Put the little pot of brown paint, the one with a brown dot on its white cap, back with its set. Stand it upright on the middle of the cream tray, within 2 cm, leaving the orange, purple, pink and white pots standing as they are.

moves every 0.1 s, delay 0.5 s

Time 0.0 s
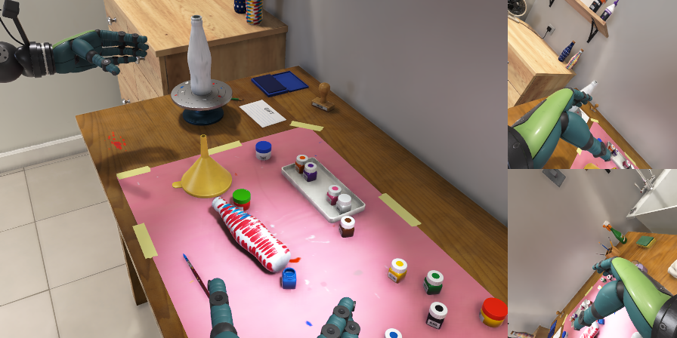C537 R501595322517504599598509483096t515488623i521606624m504606625r487607622l472604602e385584288 L437602472595515474473506404096t515512623i521394624m504394625r487393622l472396602e308566454

hold
Lm500502500
Li498500500m500519499r500511501l500502501
Li496500500m500544485r500542494l502524507
Li495500500m502555462r502563467l506554496
Lm502540457r503550448l507560468
Li498500500m502517470l505538455
Ll501511465
Lm500501494l500500486
Li500501500m500500495r500499495l500499494
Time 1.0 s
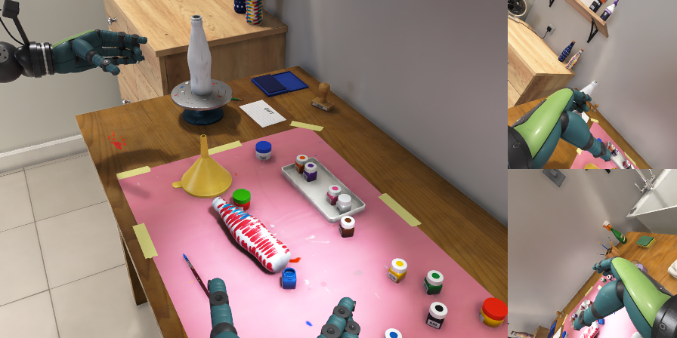C537 R501595322517504599598509483096t515488623i521606624m504606625r487607622l472604602e385584288 L437602472595515474473505404080t515512623i517394624m504440608r488438613l474424609e308566454

L505501496501501501500t500494501i500506501e503504498
L514501491502501504500t500489501i500511501e507509495
L523502485503502506500t500488501i500514501e513516491
L530503479503503508500t500487500i500514500e519519495
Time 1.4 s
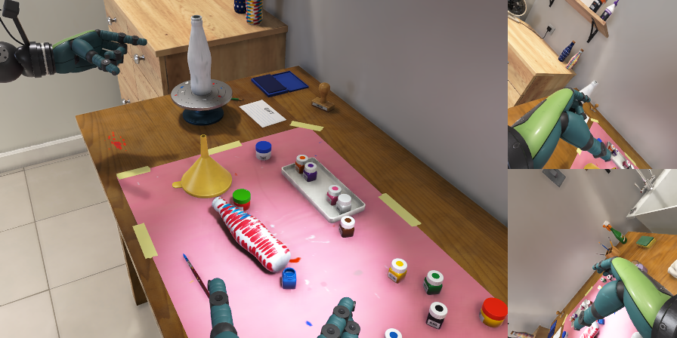C537 R501595322517504599598509483096t515488623i521606624m504606625r487607622l472604602e385584288 L437602472595515474473505404071t515512623i515395624m506457578r490461570l478462563e308566454

L535505475504504509500t500488500i500506500e527517511
L539506472505505511500t500494500i500506500e536514531
L542508470506505512500i500503500e546512541
L542510469506505513500t500493500i500509500m500500499r500500499l500499499e553511539
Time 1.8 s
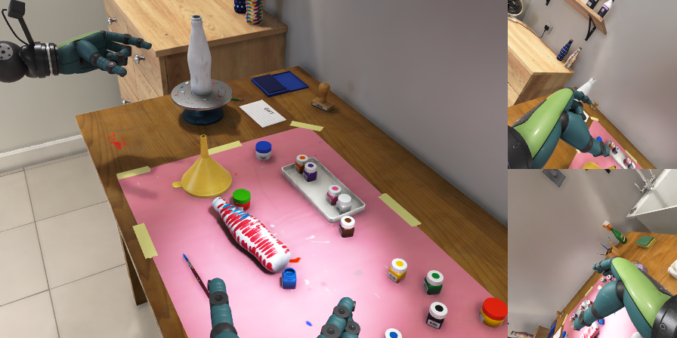C537 R501595322517504599598509483096t515488623i521606624m504606625r487607622l472604602e385584288 L442603469594520473471506404055t515502624i516407625m506457574r490460566l479461560e311570452

L542511470506505513500t500498500i500501500m500499500r499500500l500499500e557512529
L541511470506506512500t500494500i500505500m500500499r500500499l500500499
L543511470506506512500t500501500i500497500m500500501r500500501l501500500
L543512470506505512500
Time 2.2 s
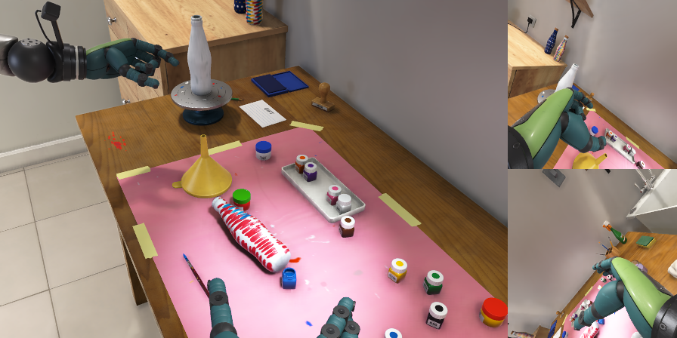C537 R501595322517504599598509483096t515488623i521606624m504606625r487607622l472604602e385584289 L459606457588535469464508407041t515492624i516416625m506457574r490460566l479461560e326577462

L542513470506505512500
L542514470506505512500
L542515470506505512500
L542516470505505512500r500500499
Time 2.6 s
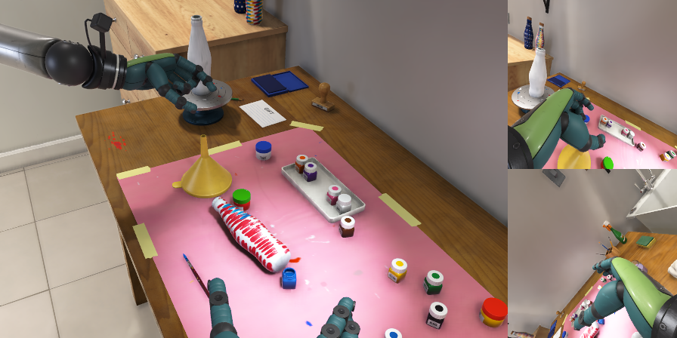C537 R501595322517504599598509483096t515488623i521606624m504606625r487607622l472604602e385584289 L478611444578552466456508411034t515487624i516420625m506456574r490460566l478461559e351582471

L541517472505505511500
L542518471506505511500
L541519473506505511500e547498462
L539519475505504511500e540499453
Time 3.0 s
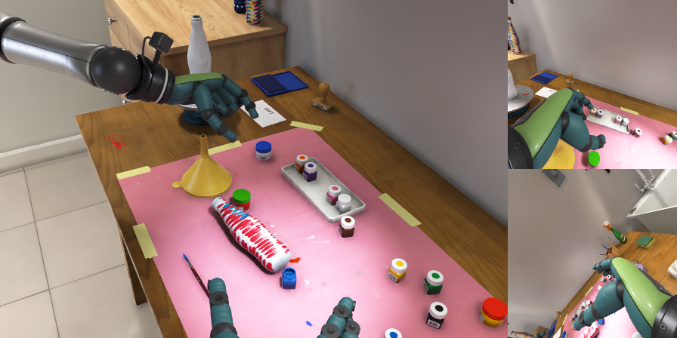C537 R501595322517504599598509483096t515488623i521606624m504606625r487607622l472604602e385584289 L496618431565568466448507415037t515489624i515417625m506456575r490460567l479461559e376586466

L533519477504504510500e534496454
L527518481504504508500e530492462
L521515486503503506500e525490471
L516511490503501504500
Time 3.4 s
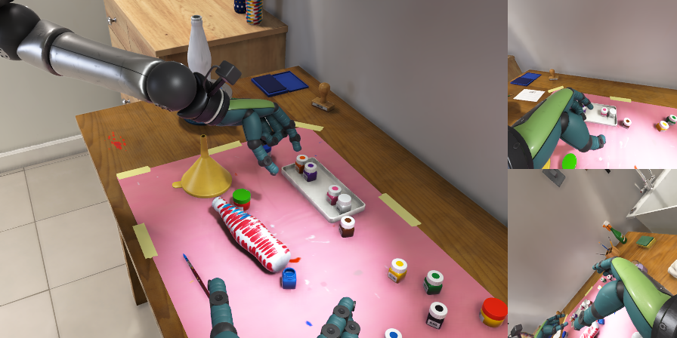C537 R501595322517504599598509483096t515488623i521606624m504606625r487607622l472604602e385584289 L514626419550580468441504419038t515489624i515417625m506456575r490460566l479461559e398586453

L509507495502500503500
hold
hold
L500500500
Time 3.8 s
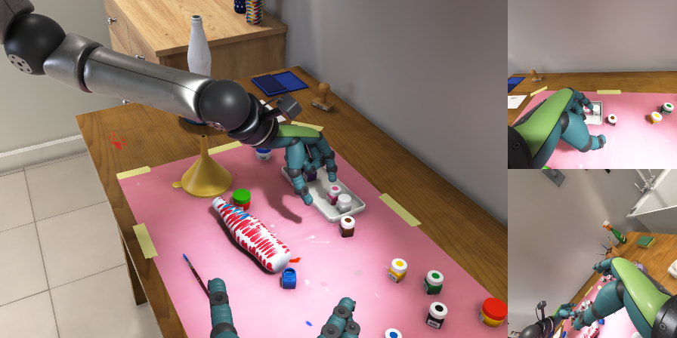C537 R501595322517504599598509483096t515488623i521606624m504606625r487607622l472604602e385584289 L526634410537588470436500423038t515489624i516417625m506456575r490460566l479461559e412583437

hold
Li500501500
L503503499t500495500i500505500
L508507498
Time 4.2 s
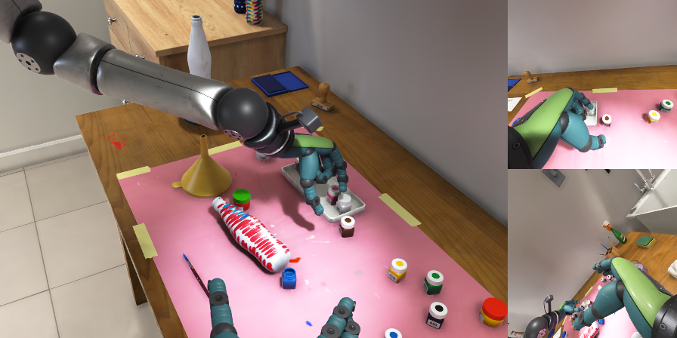C537 R501595322517504599598509483096t515488623i521606624m504606625r487607622l472604602e385584288 L528636409535589471436500423038t515489624i515417625m506456575r490460566l479461559e415581434

L512511497i500505500
L514515497t500496500i500505500
L512516497
L509514497t500496500
L506511498i500503500m500500499
L504508498t500491499i500509499m500500497r500500498l500500498
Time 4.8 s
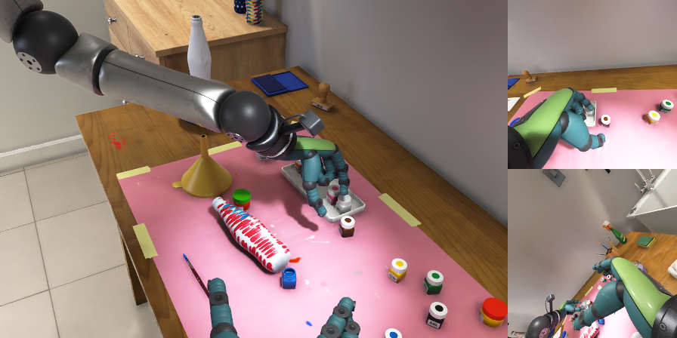C537 R501595322517504599598509483096t515488623i521606624m504606625r487607622l472604602e385584289 L531638408535589471436500423031t515485624i516422625m506456575r490460566l479461559e419579431

L502505498t500498500i500502500m500500499r500500501l500500501
Lt499501500i499497500m500500501r500500501l500500501
Lr500500501
Lt500502500
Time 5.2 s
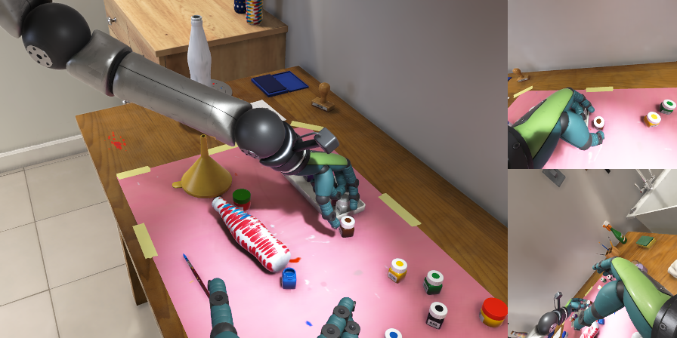C537 R501595322517504599598509483096t515488623i521606624m504606625r487607622l472604602e385584289 L535645407535589471436500423025t515482624i516426625m506456575r490460566l479461559e425574425

Lt500499500i500500501
Lt500495500i500504500
L500501501i500505500
Lt500495500i500507500
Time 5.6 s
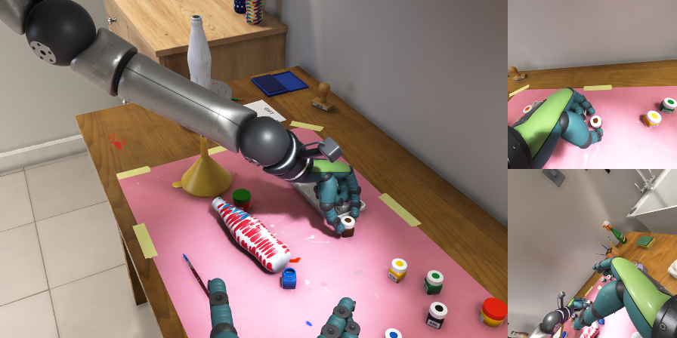C537 R501595322517504599598509483096t515488623i521606624m504606625r487607622l472604602e385584289 L536647406535589471436500423022t515479624i515427625m506457574r490460566l479461560e427572424

Lt500496500
Lt500496500i500506500
Lt500496500i500507500
Lt500496500i500507500
Lt500499500i500503499
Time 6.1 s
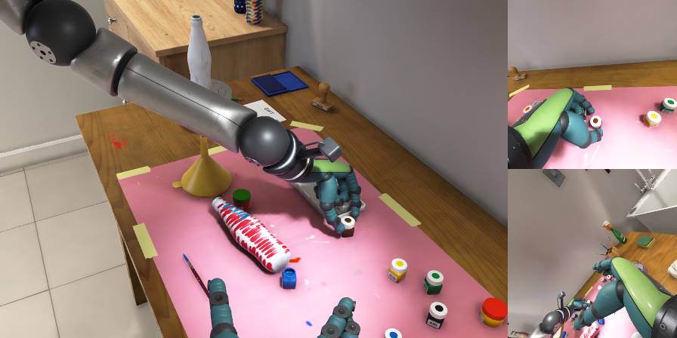C537 R501595322517504599598509483096t515488623i521606624m504606625r487607622l472604602e385584288 L536647407535589471436500423017t515475624i515429626m506457574r490460566l479461560e427572424

Lt500492498i501508497m500500499r500500499l500500499
Lt501485496i502514495m500500497r500500497l500500497
Lt502482494i503516494l501500497
L500496500m500500497r500500497
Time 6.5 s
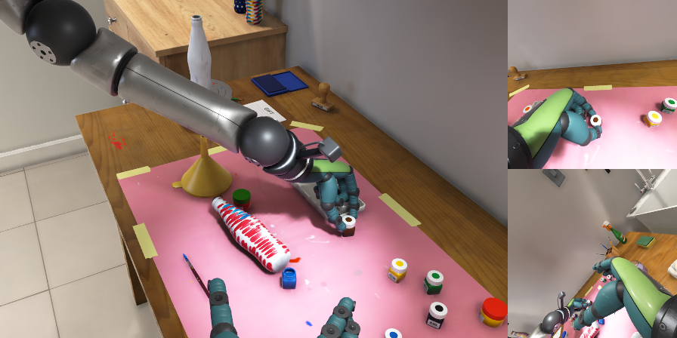C537 R501595322517504599598509483096t515488623i521606624m504606625r487607622l472604602e385584289 L536647407535589471436500423011t515472625i515436626m506457574r490460566l479461560e427572424

L500489500t502482494i503517494m500500497r500500497l501499498
L499481504t502483495m500500497r500500497l500500498
L497475508500498500500m500500497r500500497l500500498
L494473517500494500500m500500497r500500497l500500498
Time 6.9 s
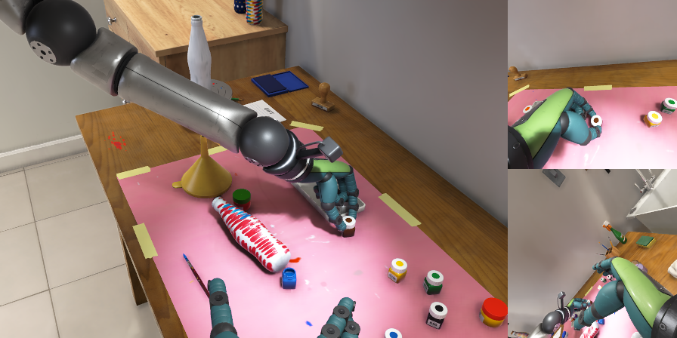C537 R501595322517504599598509483096t515488623i521606624m504606625r487607622l472604602e385584289 L536647407535589471436500423009t515471624i515438625m506456572r490460564l479461558e427572424

L490473529500491500500
L487481538500490500500m500500497r500499497l500499498
L486492543500490500500
L488503539500491500500m500500497l500499498
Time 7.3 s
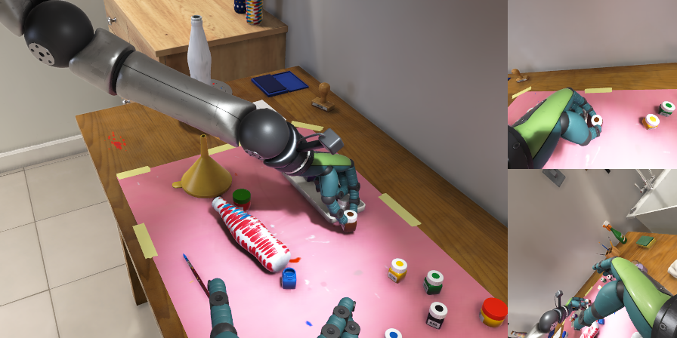C537 R501595322517504599598509483096t515488623i521606624m504606625r487607622l472604602e385584288 L535641408535589471437500423008t515470624i516438625m506456569r490460561l479460555e423575428

L490509533500493499500m500499498r499499499e488507507
L493511524500496499500e490506502
L495511515500497500500e495503502
L497507509r500498499l500499500
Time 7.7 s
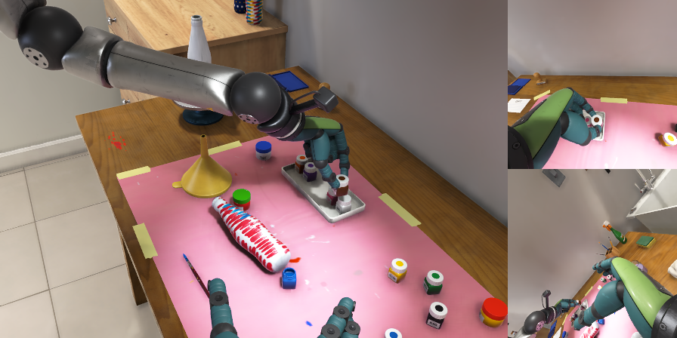C537 R501595322517504599598509483096t515488623i521606624m504606625r487607622l472604602e385584288 L531631421539589476447500415008t515470624i516438625m506456565r490459558l479460553e416580437

L499503504
hold
hold
L500501499
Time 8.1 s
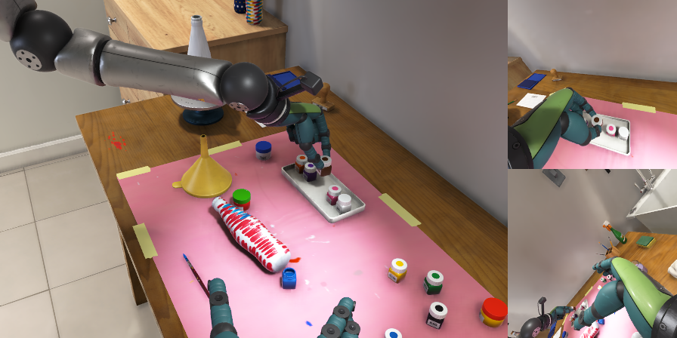C537 R501595322517504599598509483096t515488623i521606624m504606625r487607622l472604602e385584288 L527635434541589479455500411009t515470624i516438625m506455563r490459556l478459551e412582440

L502506499
L504511498
L504514498
L503516498
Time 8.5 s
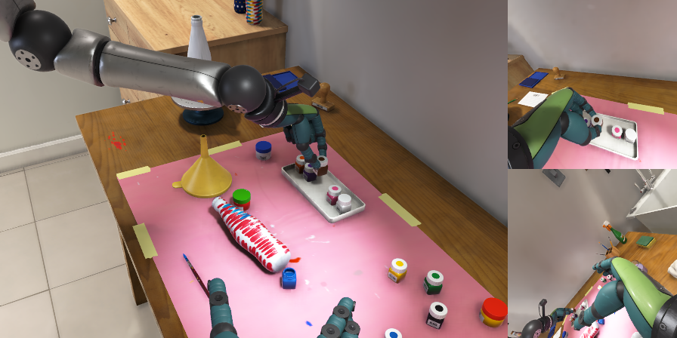C537 R501595322517504599598509483096t515488623i521606624m504606625r487607622l472604602e385584289 L526636436541589480456500410009t515470624i516438625m506455563r490457556l478458551e412582440

L502515500
L501512500
L500508500
L500505499
